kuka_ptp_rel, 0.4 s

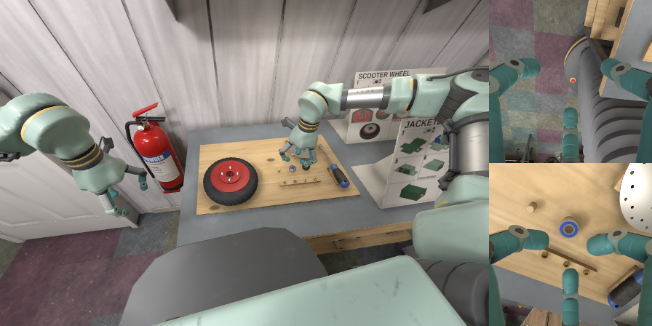R joints 105 52 -118 106 -110 86 -58, 475 -300 77, 0 0 -100, -9 -100 0, 40, tips 0 -32 137, 23 13 132, -23 13 132. L joints 99 54 -94 127 -119 109 -20, 393 240 149, 1 0 -100, 54 -84 0, 70, tips 0 43 147, 37 -21 147, -37 -21 147. Torso joints 384. Base. Head -13 49. Camera 102 -17 555, 63 -14 -76, -22 -98 0

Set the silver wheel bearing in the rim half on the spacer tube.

R: PTP_REL {A1 -2.04, A2 -0.12, A3 -0.19, A4 -0.07, A5 -0.98, A6 -1.85, A7 1.27}
R: GRIP(36.8)
R: SET_thumb({thumb_x 0.0, thumb_y 6.7, thumb_z -4.7})
R: SET_index({index_x -4.1, index_y -2.6, index_z -2.6})
R: SET_middle({middle_x 4.9, middle_y -3.6, middle_z -2.8})
L: GRIP(69.9)
